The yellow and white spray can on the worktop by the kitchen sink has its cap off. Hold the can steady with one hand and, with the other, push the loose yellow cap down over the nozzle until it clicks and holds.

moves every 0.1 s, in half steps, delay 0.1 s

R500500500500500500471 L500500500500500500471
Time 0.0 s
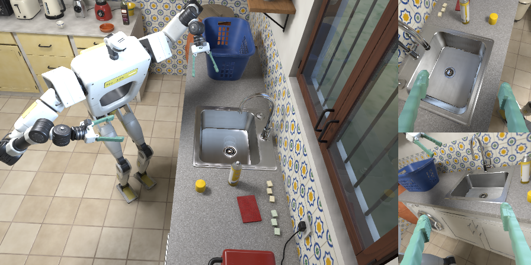C548 R409757486579533552549518414124e283771455 L517745585523580444403516483124e495701700

R508506498500502500500 L504506493496500499500
R522514496499504502500 L511514483490500501500
R538524494498508503500 L520526470486502500500
R551532488496512502500 L529538457479502498500
R558538488496514502500 L528544447477500499500e554602483
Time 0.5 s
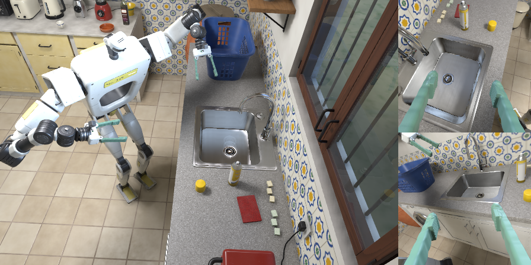C548 R413760486580535549546517413095e287771453 L519748582523576439403515483095e501709700

R559540487496514502500 L527544441478500500500e534572485
R558540486496514502500 L526544440481498499500e518536491
R563546485495516504500 L527550431479498498500e524542478
R574550482495518504500 L531556422479496498500
R582554482495518504500 L536562414481496499500e547578447
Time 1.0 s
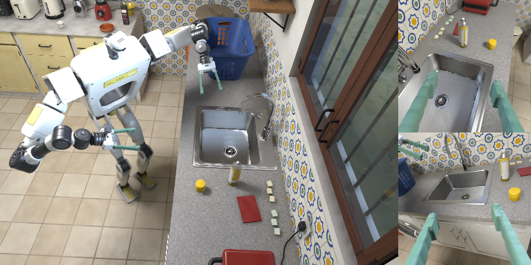C548 R430772482585538537534515407095e301780450 L526761565523563426403511480095e511729695

R583556481495518504500 L538564415484496499500e546596439
R579554478495518504500 L535558415487496498500e539602437
R577552479495520504500 L531556417487496498500e527600431
R575556481495520504500 L529558416488496499500e518598433
R577556479494520506500 L532558416488494499500
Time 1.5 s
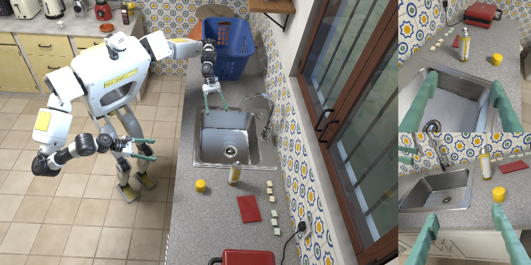C548 R454788476588543519516512402095e322791451 L536779539525551417403508476095e523755677

R579554476494520506500 L533556414488494499500
R577554475495518504500 L532558413490494501500
R574556475495518504500 L532556413490494501500
R574556475495520504500 L532552413490494501500
R575554473495520504500 L532552413491494499500
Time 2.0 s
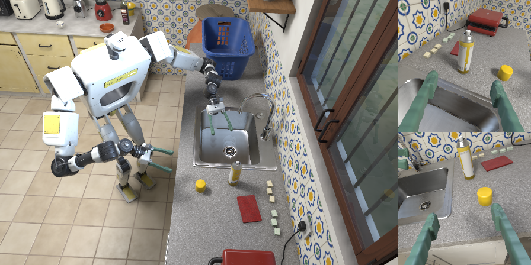C548 R476804469588548502499507400095e341800457 L544795514528543414404505471095e523780656

R577554472493520503500 L534552412491494499500
R576554469494520501500 L536548411490496501500
R572556468496520502500 L536544411488496499500
R563548470496518502500 L532538423488494499500
R551538474496514502500 L527530438491494499500
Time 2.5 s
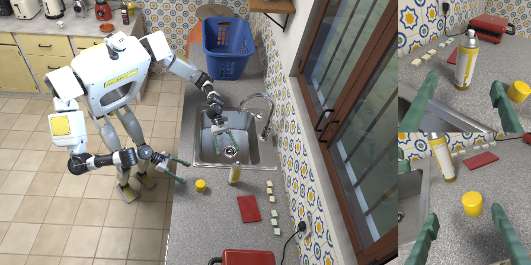C548 R497819461585551486482502402095e356806466 L551808489531536412405502468095e518795634

R535526480496512502500 L522518457491496499500
R522516486497508501500e517506514 L518510473
R510508492498504499500e508506510 L511504488
hold
L502500501
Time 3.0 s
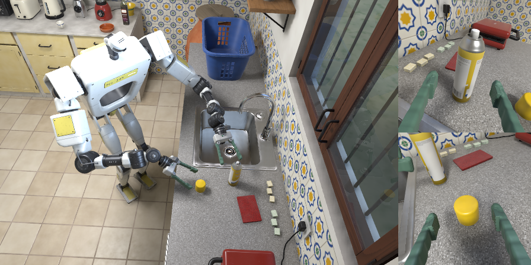C548 R504824458583552478475500403095e364806469 L555812480532532411406500466095e515799624

hold
hold
hold
R508508496 L503504488
R514514493 L507510476
R524518489 L510514463
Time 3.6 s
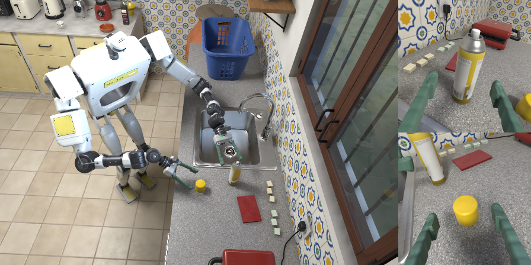C548 R505826457583552478475500403095e364806469 L556812478533531411406500466095e514799623

R529522488500500500485 L513516456498500499485
R534524489 L515518452
R534524489 L515518452
R530520491 L513514458
R523516494 L511512466
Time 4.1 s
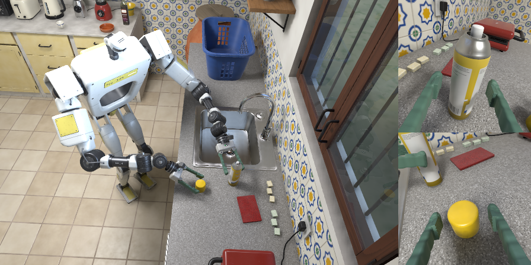C548 R513832454583552478475500403080e371804471 L559817466533531411406500466080e513798610

R515510496 L507508478
R510506499 L506504487
R504502501 L503502495
hold
hold
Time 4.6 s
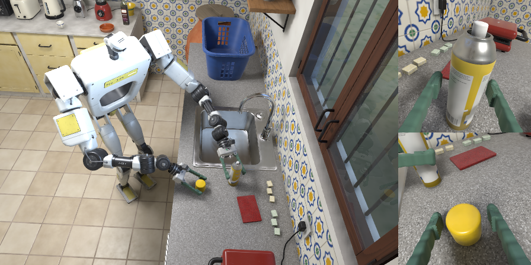C548 R517834453583552478475500403080e375803472 L561819461533531411406500466080e512797604

R500500500500502500470 L500500500500500500468
R500500500 L500500500
hold
hold
hold
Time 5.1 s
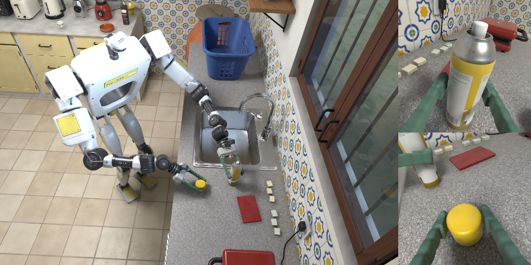C548 R517834453582552478474500403055e375803472 L561819461533531411406500466054e512797604

hold
hold
L500500500500500500495
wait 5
R500486500500498500500 L497492501
R500468500 L493486503
R503448499500498500500 L485484504
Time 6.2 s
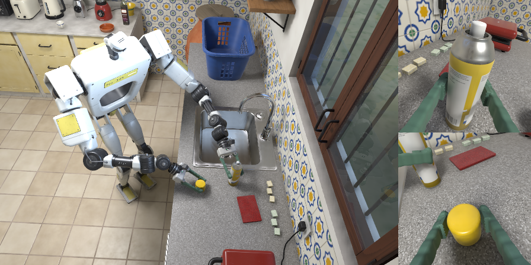C548 R516834453582552478474500403052e375803472 L561819461533531411406501466052e512797604

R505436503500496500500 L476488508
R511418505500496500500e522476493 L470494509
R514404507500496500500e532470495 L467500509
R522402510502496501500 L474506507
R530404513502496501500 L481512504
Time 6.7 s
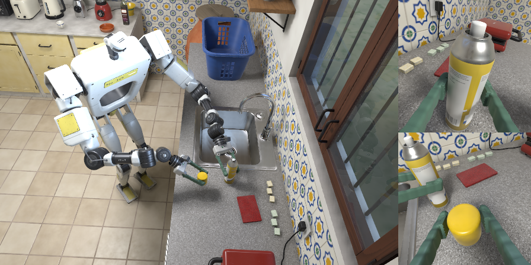C548 R519813454583552480477500403052e379797469 L554816463533531411406501465052e511799608

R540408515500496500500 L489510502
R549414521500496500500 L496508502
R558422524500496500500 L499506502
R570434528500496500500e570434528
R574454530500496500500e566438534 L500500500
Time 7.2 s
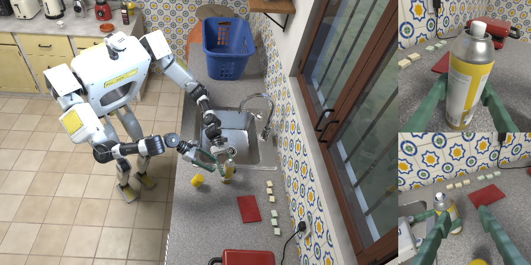C548 R531788458584552484481500402050e395781469 L551819464533531411406501466052e510801609

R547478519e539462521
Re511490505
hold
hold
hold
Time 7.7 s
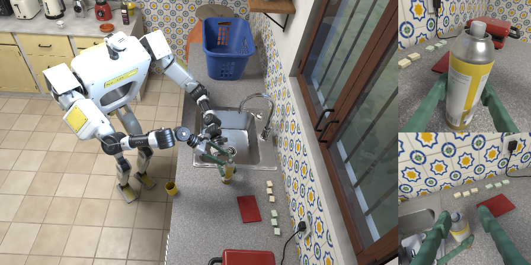C548 R541782462584552486483500401050e404772474 L551819464533531411406501466052e510801609

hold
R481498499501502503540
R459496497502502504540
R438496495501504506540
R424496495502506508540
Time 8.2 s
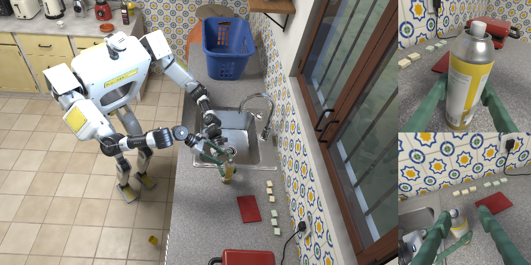C548 R538782462584553485482500402050e402774472 L552819464533531411406500466052e510801609

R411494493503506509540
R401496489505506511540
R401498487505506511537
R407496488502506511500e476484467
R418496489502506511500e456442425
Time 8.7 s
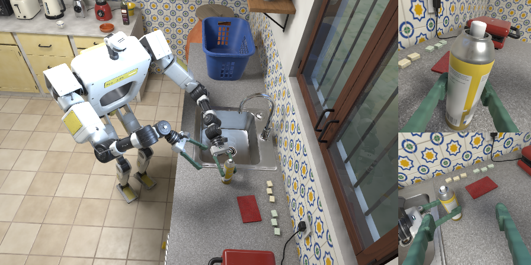C548 R515780461579559482477502403109e394782469 L552819464533531411406500466052e510801609

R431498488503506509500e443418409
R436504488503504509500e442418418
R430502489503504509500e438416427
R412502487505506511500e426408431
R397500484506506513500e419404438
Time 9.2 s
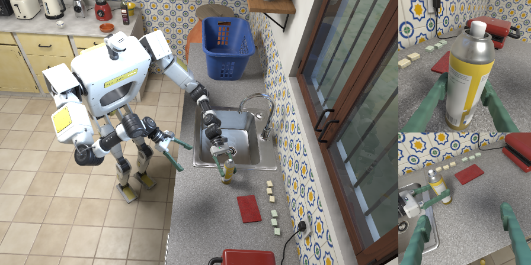C548 R494780458574564479471501404124e379764449 L551819464533531411406501466052e510801609

R391504483506506513500e416412449
R394504482506506513500e414418459
R394506482506506513500e412420470
R395504480506506513500e409418478
R392506481506506513500e406422485
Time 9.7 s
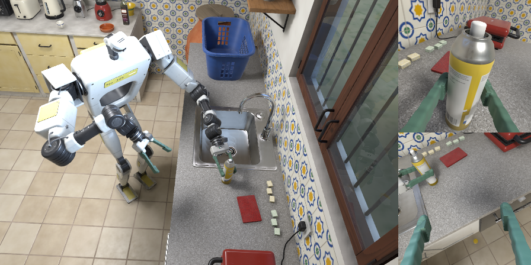C548 R463780453565572476464501407124e354741436 L552818464533531411406501466052e510800609

R394506479504508512500e405428492
R394506479504508512500e408434501
R401506479504506512500e409440507
R413506483505506511500e420450512
R430506487504504508500e435462514
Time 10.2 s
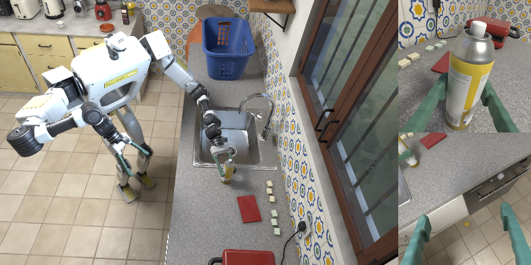C548 R435782448556579474458500409124e328723435 L551819464533531411406501466052e510801609

R452504489503502507500e455476510
R468504493501502506500e475492505
R486498496e489496502
R497500498
hold
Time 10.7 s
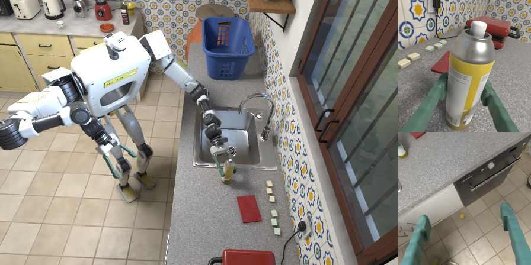C548 R422783446552582474455500411124e316718438 L551819464533531411406501466052e510801609

hold
hold
R502498501506500499500 L500500500500500500532
R502496501511500495500 L499500502
R502494501514500493500 L495496511
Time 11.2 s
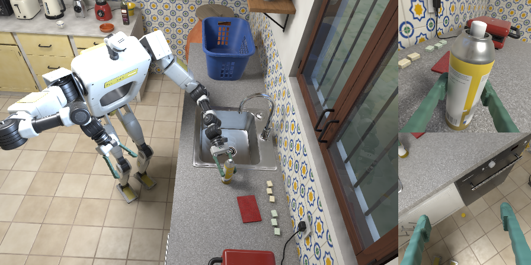C548 R422783446551582475455501411124e316718438 L552819464533531411406501466052e510801609

R503492502520500492500 L491494525
R505488503524500492500 L487488537
R505486503526500491500 L482482548
R505484503527500489500 L477480559
R505484503527500489500 L469478564499502502500
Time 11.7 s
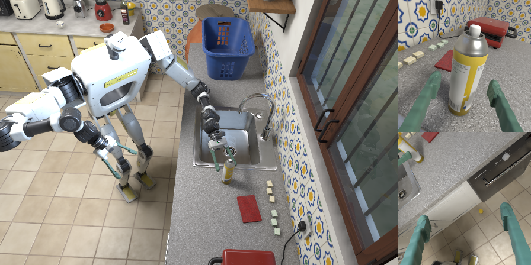C548 R424780447559581493456525414124e308723439 L548815474533531411406501466085e511802617

R505484503526500491500 L448480545493510507500
R506484502526500491500 L426486520487518516500
R507484500527500489500 L415488513484522521500
R506484502527500489500 L408488518483524522500
R505484503525500488500 L406490529483524525500
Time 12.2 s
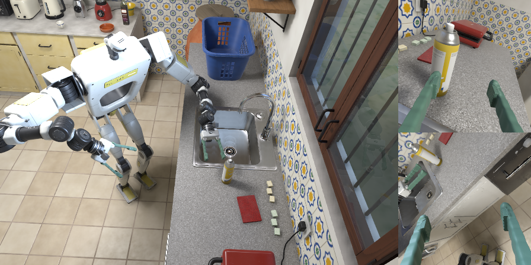C548 R425776447566574513459550423124e301727440 L530811483517525405403486479085e511803632

R505482503525500488500 L406490536485524526500
R505482503526500491500e486508503 L405490542487522527500
R506484502526500491500e488508504 L408492547487520527500
R506484502527500489500e487512501 L410492553487520530500
R503484502527500489500 L412494559489518531500
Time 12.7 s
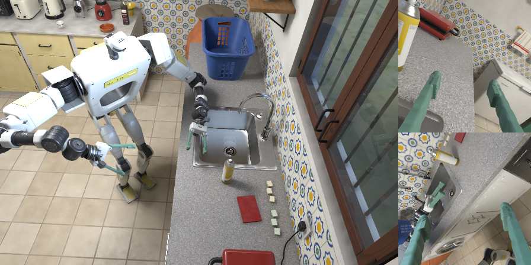C548 R427771448573561529466571438124e296731442 L504808495493514401408460501085e506806646

R504482501527500489500 L413492565489516531500
R506482502526500491500 L418492568488514533500
R506484502526500491500 L423494571489512534500
R505484503527500489500 L429494578491508535500
R505482503527500489500 L434494581491504535500
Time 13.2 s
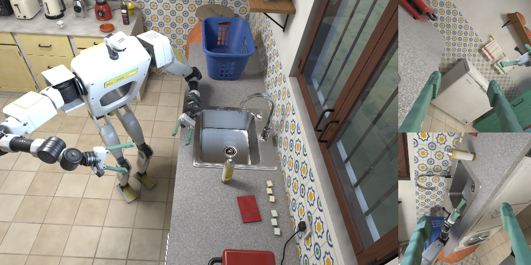C548 R428766448579545543473587458124e294735443 L482806515478500402427434517085e498806665

R504482501527500489500 L440496583493500536500
R504482501527500489500 L452498583496496535500
R504482501527500489500 L462502583497492534500
R504484501524500489500 L473506580498486532500
R504484501524500489500 L478512579499484531500
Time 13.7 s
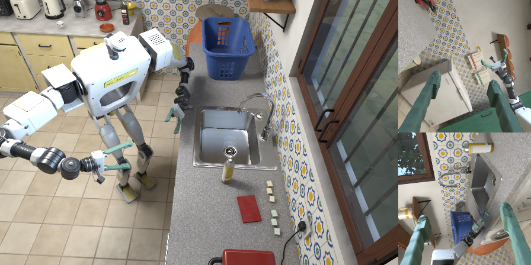C548 R430761449582524552483597482124e293740443 L468805539484490402452414517085e484800689

R504486501523500491500 L487518578503480528500
R504490501520500492500 L494524578507476526500
R503492499514500493500 L498530578508474524500
R500496500509500497500 L503536579509472523500
R500498500 L502542580511470519500
